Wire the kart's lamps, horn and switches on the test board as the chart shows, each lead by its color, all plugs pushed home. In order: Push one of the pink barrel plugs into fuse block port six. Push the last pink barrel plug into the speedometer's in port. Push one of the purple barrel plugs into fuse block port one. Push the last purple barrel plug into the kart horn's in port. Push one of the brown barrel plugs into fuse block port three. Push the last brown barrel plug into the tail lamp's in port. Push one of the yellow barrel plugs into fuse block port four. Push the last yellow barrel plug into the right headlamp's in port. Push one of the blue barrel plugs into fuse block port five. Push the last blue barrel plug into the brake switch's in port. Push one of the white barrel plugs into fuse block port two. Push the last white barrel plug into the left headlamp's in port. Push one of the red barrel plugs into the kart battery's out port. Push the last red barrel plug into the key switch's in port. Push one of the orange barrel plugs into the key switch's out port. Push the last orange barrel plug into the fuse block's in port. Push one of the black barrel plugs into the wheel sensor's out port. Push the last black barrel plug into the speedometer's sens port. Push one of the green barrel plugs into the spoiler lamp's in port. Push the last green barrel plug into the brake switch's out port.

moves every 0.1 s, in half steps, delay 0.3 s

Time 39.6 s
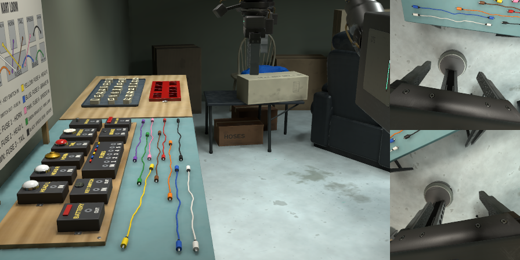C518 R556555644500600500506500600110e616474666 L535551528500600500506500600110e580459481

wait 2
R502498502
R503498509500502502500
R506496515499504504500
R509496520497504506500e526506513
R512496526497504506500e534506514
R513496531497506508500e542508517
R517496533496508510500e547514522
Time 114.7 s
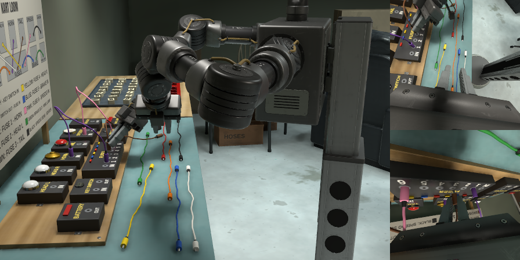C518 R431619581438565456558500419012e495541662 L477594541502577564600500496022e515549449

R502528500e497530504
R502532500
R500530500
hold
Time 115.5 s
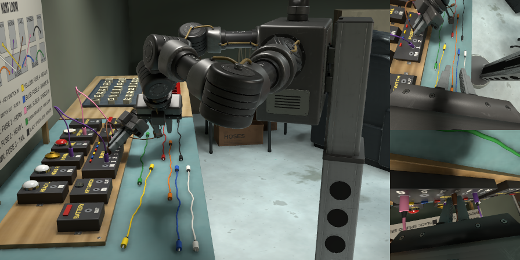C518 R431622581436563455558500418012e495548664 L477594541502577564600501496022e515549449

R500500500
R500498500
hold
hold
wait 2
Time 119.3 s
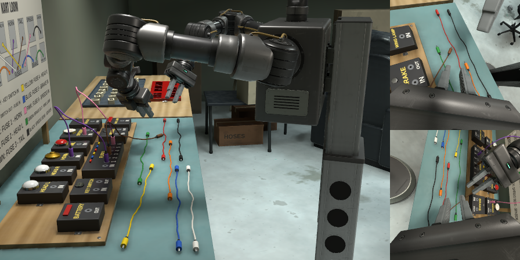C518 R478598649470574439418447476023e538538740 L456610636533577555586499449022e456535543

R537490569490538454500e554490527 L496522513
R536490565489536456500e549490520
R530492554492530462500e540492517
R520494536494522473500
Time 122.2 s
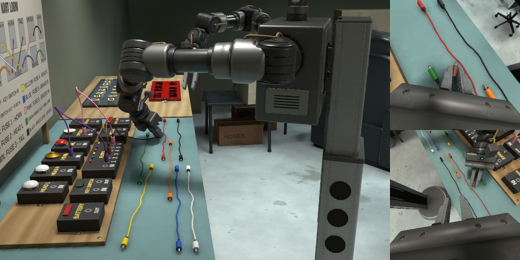C518 R491594672484577438403500525023e556535749 L464635656541576550578500437011e459551567

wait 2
L500486500503498505500
L498470500505498509500
L494442499511498516500
L490424496516496525500
L484422489520496536500
L475432482521494546500
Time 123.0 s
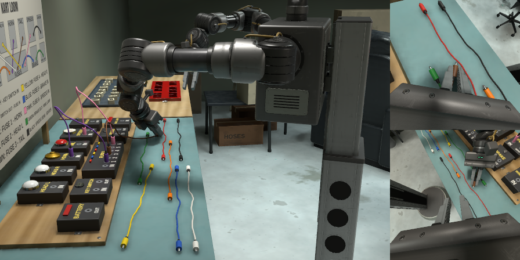C518 R491594672484577438403500525023e556535749 L464631656537577552578504438011e458547563

L466448474517494554500e497444445
L461458469512492559500e501444456
L459464465506492564500e506444475
L458464462497490566500
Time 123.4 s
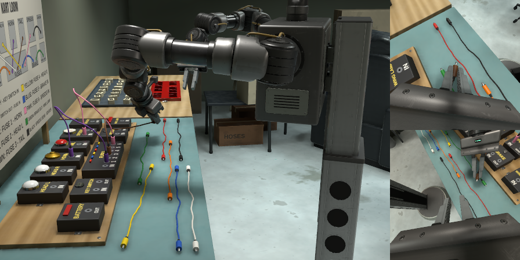C518 R491594672484577438403500525023e556535749 L460618654516576563576532443011e456536551

L458464460487490565500
L456464460478490561500
L458466459470490558500
L461466457463488553500e545420583
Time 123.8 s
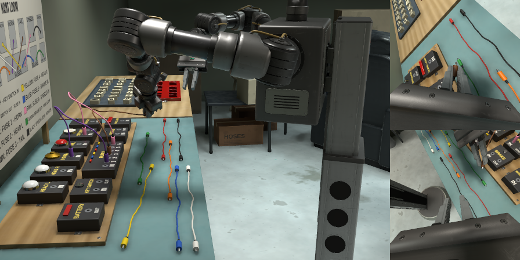C518 R491594672484577438403500525023e556535749 L452611647480573565559562448011e458525549

L461466455458488548500e558422601
L459464453450486544500e563432608
L464464451445486537500e553462596
L466462450442484531500e550476588
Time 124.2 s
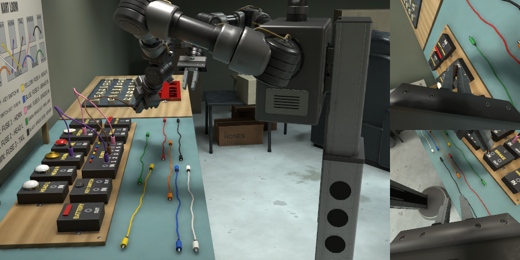C518 R491594672484577438403500525023e556535749 L445605640453572552539569440011e463515557

L466464448438484522500e553482584
L466466448437484514500e554486580
L464474449438484508500
L458486450445484503500
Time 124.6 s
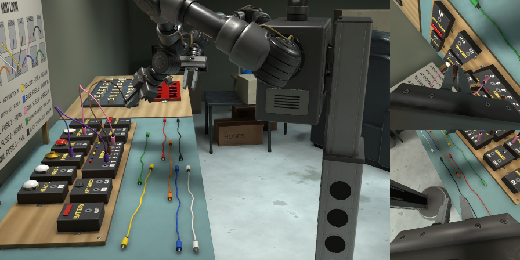C518 R491594672484577438403500525023e556535749 L437597629430569519528551419011e476504577

L444510450456488499500
L427534451468490497500
L415554453478494496500
L410564455484496497500e454578486
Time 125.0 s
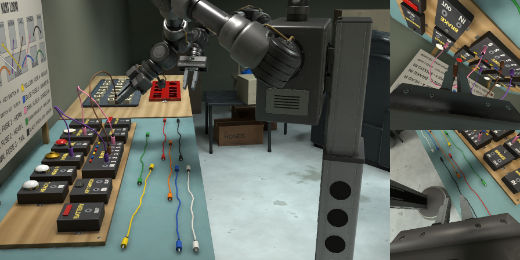C518 R491594672484577438403500525023e556535749 L429593620426566486534518408011e481506587

L416566459490498498500e449586477
L425566463492498499500e453588476
L442562472494498499500e466578482
L461556481e474568484
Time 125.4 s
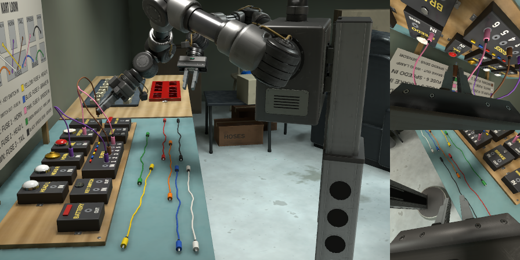C518 R491594672484577438403500525023e556535749 L413603611429565473538504408011e473520586

L477546490e483552491
L487532494e491532494
L494516497e496514497
hold
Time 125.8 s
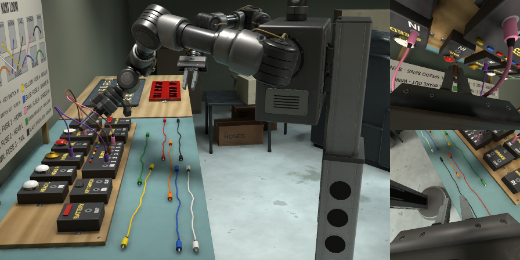C518 R491594672484577438403500525023e556535749 L403614606430564470539500408011e468533583

hold
hold
hold
hold
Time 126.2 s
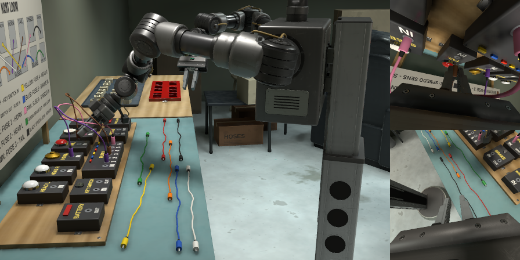C518 R491594672484577438403500525023e556535749 L401618606429564470539500408011e467535583

hold
L498506498
L498514500
L500520500498500500500
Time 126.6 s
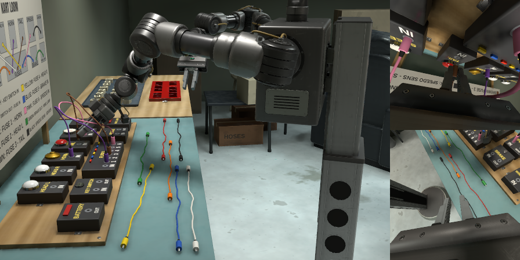C518 R491594672484577438403500525023e556535749 L401618606429564470539500408011e467535583

L500520500e496526501
L500520500e496524499
L500522500e493528493
L500528500e498524500
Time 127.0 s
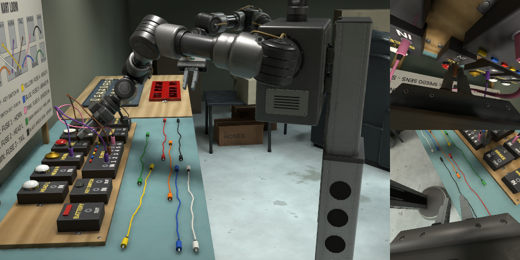C518 R491594672484577438403500525023e556535749 L401620606429564470539500408011e467538584

L500532500e498524500
hold
hold
L500522500
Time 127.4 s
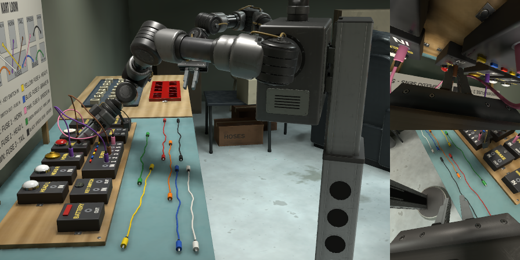C518 R492594672484577438403500525023e556536749 L401622606428563469539500408011e467542583

hold
hold
hold
L500524500
hold
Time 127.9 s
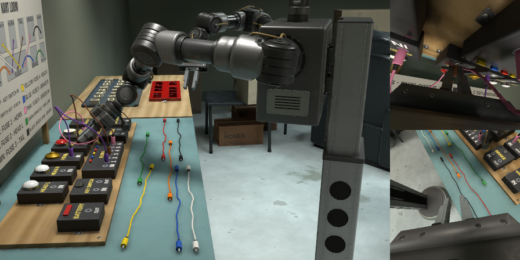C518 R492594672484577438403500525023e556536749 L401623606428562469539500408011e467542583

hold
L500512500
L500500500
L500498500
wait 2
L500498500
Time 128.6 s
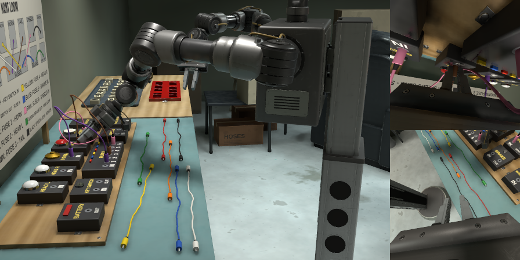C518 R491594672484577438403500525023e556536749 L401623606429564469539499408011e467541583

hold
hold
L500498500500500502510
L500498500500500502508
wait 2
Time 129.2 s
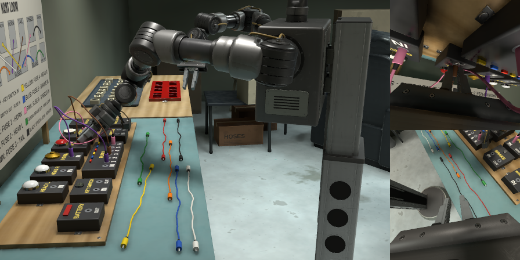C518 R491594672484577438403500525023e556536749 L401623606430564470539499408011e466541583

L504498501
L508492503
L519478507
L532464514502498500500
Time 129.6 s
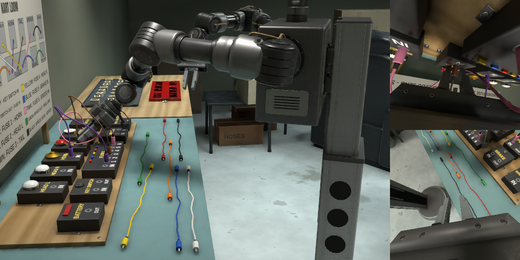C518 R491594672484577438403500525023e556536749 L401623606429564470539500408019e467541583

L547448520504500501504
L560438528506500501500e518436513
L569428534510500502500e533412524
L579424538512500502500e546400530
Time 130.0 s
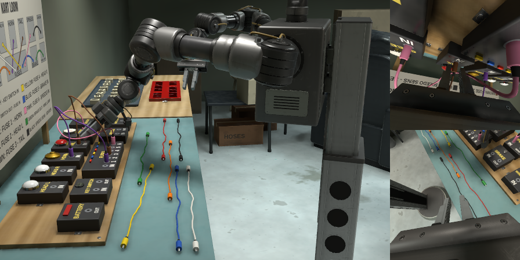C518 R491594672484577438403500525023e556536749 L405618608429564470540500408019e467536583

L583422536513500504500e554400529
L583422536513500504500e557406524
L580428534518500503500e556410516
L573440526526500502500e543420497
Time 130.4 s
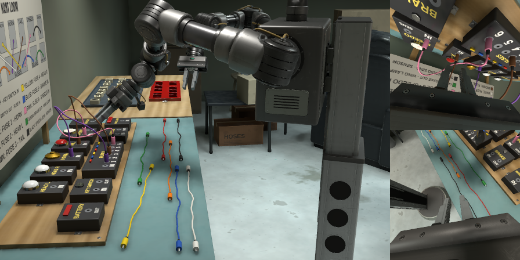C518 R491594672484577438403500525023e556535749 L417606613428565474539506408023e472523586

L563460511536500502500e517434468
L553480497549500500500
L547496486557500497500
L544502481564502493500
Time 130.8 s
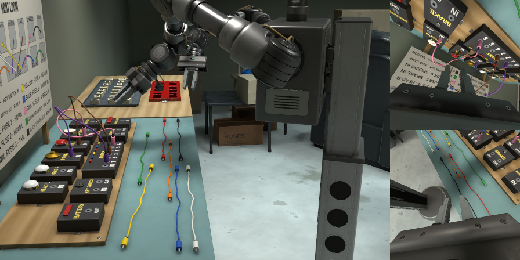C518 R491594672484577438403500525023e556535749 L433592620426565483538518409023e482505589

L544506481563502486500
L544506481562500480500
L546506481559498473500
L548506480556498467500
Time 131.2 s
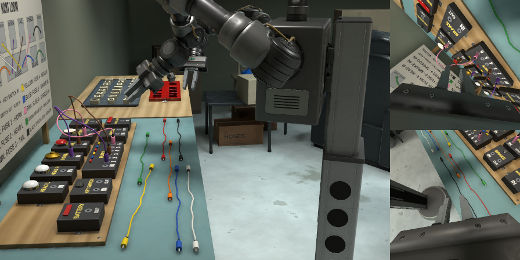C518 R491594672484577438403500525023e556535749 L443590618428568511538552424023e476498571

L546506477553498462500
L547506475548498457500
L545506471544498453500
L544506469539498448500
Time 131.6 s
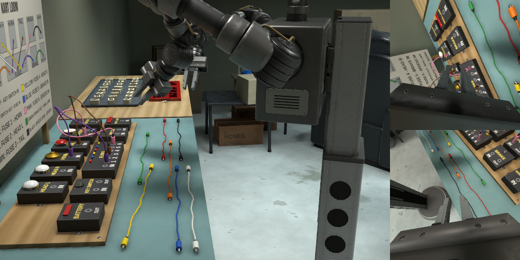C518 R491594672484577438403500525023e556535749 L452591614440571537550569448023e467502546

L542506467534496443500
L540506464526496440500
L541506462520496439500
L541506460515496438500
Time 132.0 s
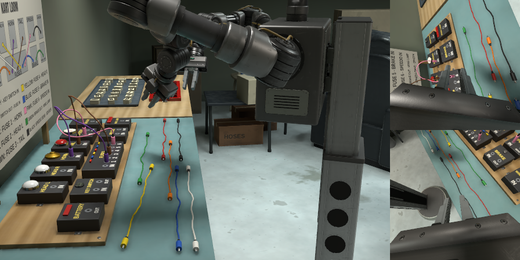C518 R491594672484577438403500525023e556535749 L461592608462574556572561468023e463516515

L539506460506496438500
L537506462500496439500
L530504466496496449500e516512462
L522504477498496465500e512506478
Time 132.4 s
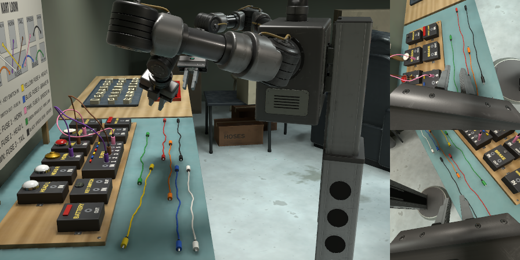C518 R491594672484577438403500525023e556535749 L469593601490576564592531477023e468525495

L512502488497498481500
L505502495497500491500
hold
hold
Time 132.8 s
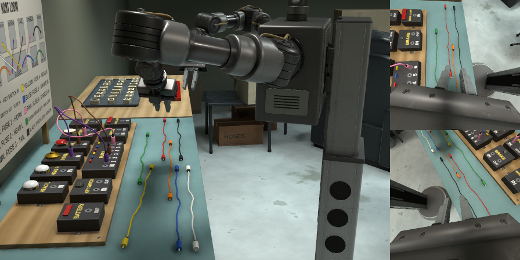C518 R491594672484577438403500525023e556535749 L474594595511577563598502480023e470527490

hold
B500500506
B500500517
B500500530
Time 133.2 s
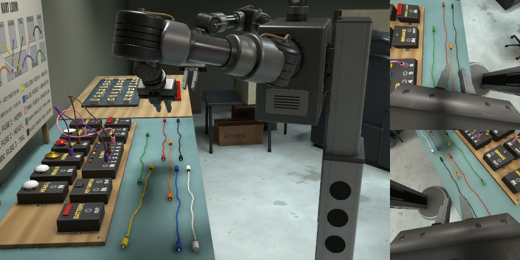C518 R491594672484577438403500525023e556535749 L474594595513577563598500480023e470527490

R499500496 L501500496 B500500542
B500500552
R499498496 L501500496 B500500563
B500500570
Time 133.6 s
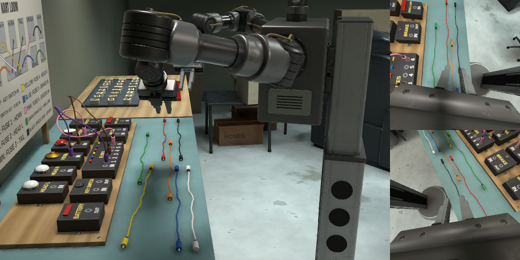C518 R486594665488577437402500518023e545535746 L474594587508577563599500487023e478527482

L500500498 B500500576
R500500498 B500500580
B500500584
B500500584
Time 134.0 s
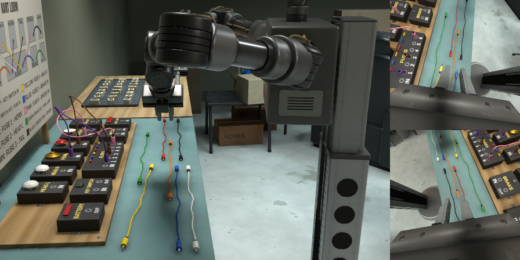C518 R474594644501577436400500499023e516535735 L478594565496577564600500506023e501527463

B500500580
B500500576
B500500570
B500500564
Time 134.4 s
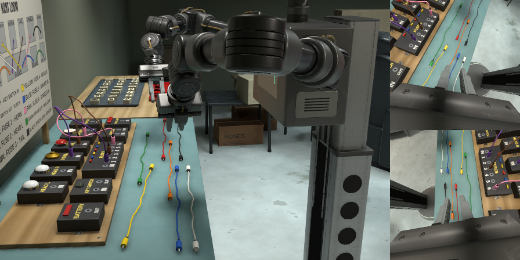C518 R465594616516577438403500475023e485535715 L488594540481577561596500529023e535527447

R500500502 B500500554
B500500543
B500500532
R499500504 B500500519
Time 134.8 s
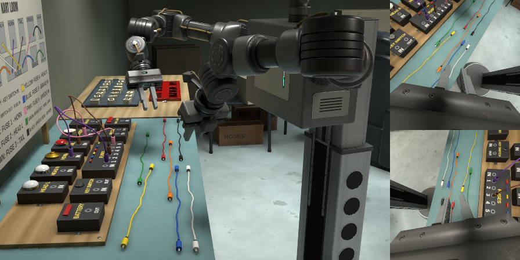C518 R463594593527577442409500458023e465535694 L499594523470577557589500546023e562527440

hold
R499500504 L497500504
hold
hold
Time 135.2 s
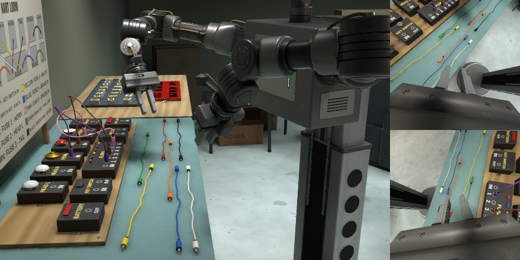C518 R463594586530577444412500452023e458535686 L504594518467577555586500552023e572527439

hold
R502500511500502500500 L494502509500502500500
R506500527500506500500 L484506524500506500500
R511500557500512500500 L465514549500514500500
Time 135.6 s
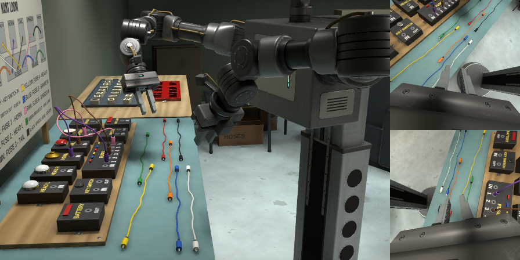C518 R463594586530577444412500452023e459535687 L503594518467577555586500552023e572527439

R513500581500516500500 L448520568500520500500
R517500602500520500500 L437526587500524500500e384506551
R518500610500522500500 L432526592500524500500e382506563
R522500613500524500500 L431528596500526500500e380510575
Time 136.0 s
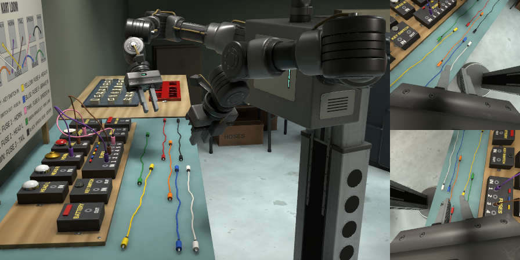C518 R465594596526577442409500459023e464537697 L498597526472577557590500545023e560528443

R522500611500524500500 L431528596500526502500e390516577
R521498605500522498500 L430528594500526502500e397520582
R518500596500520498500 L430528594502526502500e404522589
R514500571500514498500 L432530590502526500500
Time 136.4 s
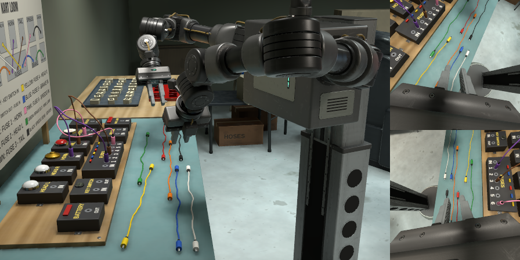C518 R469594617517577438404499473023e482542718 L485602544482577561596500529023e538529456

R508502546502508500500 L437536585500524500500
R505500521502504500500 L446548570500520500500
L456558556500514502500
L467566539500510502500
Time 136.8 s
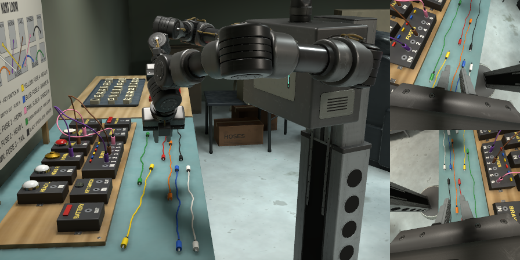C518 R472594632510576436401500484023e498547729 L472608562493577564599499511023e520534475

L477566529
L485552518500502500500
L492536513
L495516505
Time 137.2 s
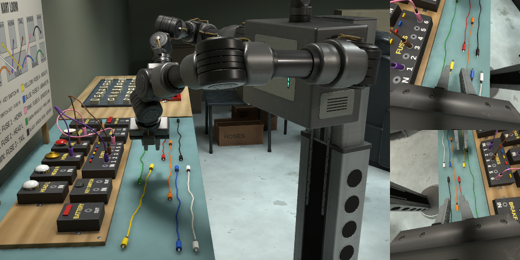C518 R472594633510577437401500485023e499547729 L465620571498577564600500503023e512543487

hold
hold
hold
hold
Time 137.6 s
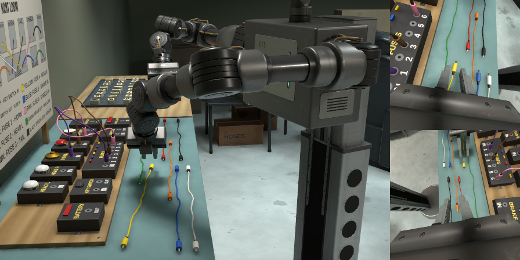C518 R472594633510577437401500485023e499547729 L464624573499577564600500503023e511546490

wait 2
L501510506500504500500e494502509
L502522512500508500500e492510521
L503538521502510500500e489518529
L502546523502508502500e487528526
L503544517e493528519
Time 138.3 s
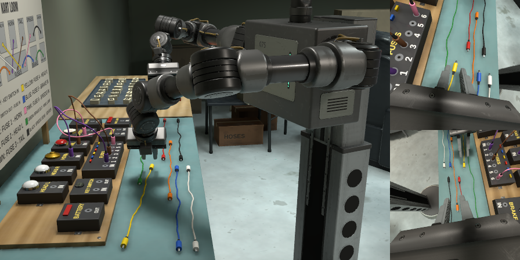C518 R472594633510577437401500485023e499548729 L464626574500577564600500500023e510547491

L502532511500502500500e493524515
L500516502e499516506
Le502506502
hold
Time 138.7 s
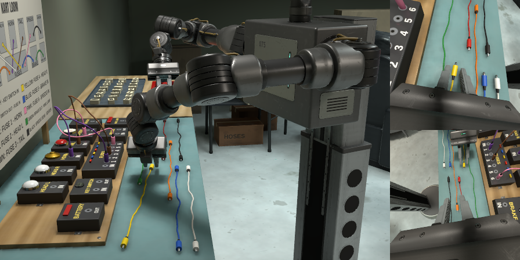C518 R472594633510577437401500485023e499547729 L464634577502576565600500497023e508552496

L502500500500500500477
hold
hold
hold
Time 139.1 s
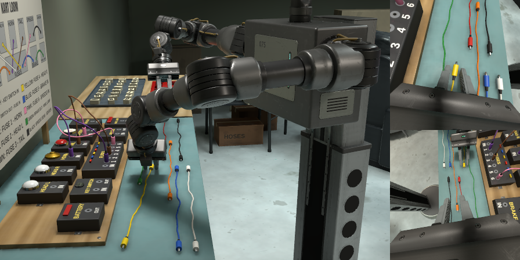C518 R472594633510577437401500485023e499547729 L464635577502576565600500497023e508553496

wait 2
L504486501500502502500
L508470499499502506500
L516442503500504512500
L525424508501508518500
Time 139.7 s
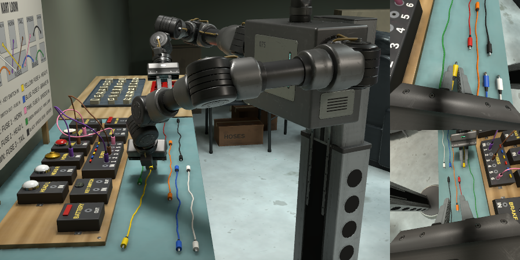C518 R472594633510577437401500485023e499547729 L464635577502576565600500497011e508552496

L531414523499514530500
L532416538497520540500
L532426554496522550500e506436503
R500500502 L530432562492524558500e501436520
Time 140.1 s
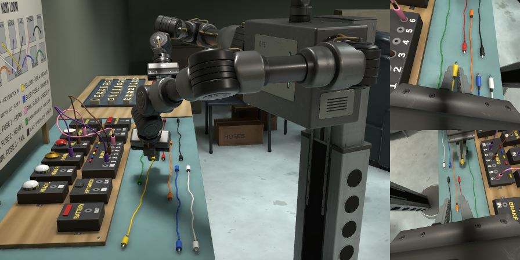C518 R472594633510577437401500485023e499547729 L467626578499576565600507494011e510546492

L532438564488526559500e498432534
L531436566484526558500
L530436566478524557500
L528438563474524557500
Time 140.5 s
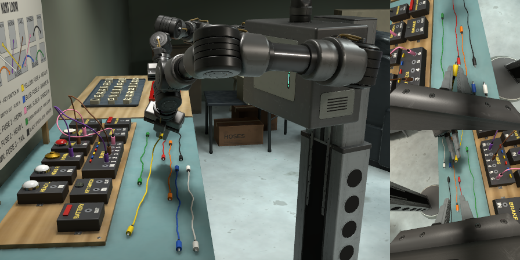C518 R472594633510577437401500485023e499548729 L474609589481575563588541478011e511530493

L526440561470524556500
L521446554467522553500e516404612
L500462535463520549500
L476482512460520546500
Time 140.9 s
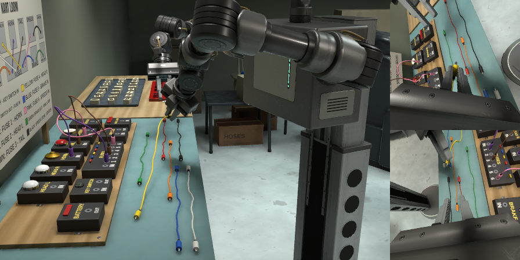C518 R472594633510577437401500485023e499548729 L479597601462573557562566457011e511515508

L446504485456520543500
L425520465452520543500e497502544
L413530453449518538500e482534521
L411532451445518535500e471560505
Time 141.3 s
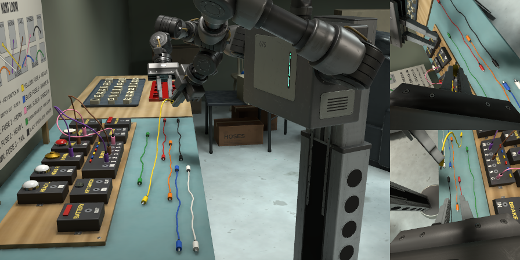C518 R472594633510577437401500485023e499547729 L478591607446571546531567433011e514503526

L413532453444518531500e469570501
L413532453443516527500e471574503
L410536456443514523500e470586507
L409540464448512518500e472592510
